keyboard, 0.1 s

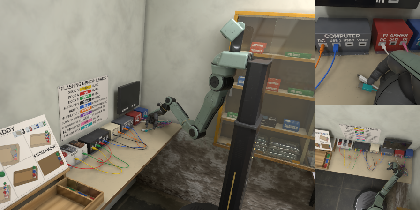R 0 758 1736, -22 88 -42, -62 20 75, 49, tips 20 9 149, 20 103 150, 8 52 89, -13 49 80. Base. Camera 817, 2 31 95, 100 -7 0

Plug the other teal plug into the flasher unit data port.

> a5 f6 s4
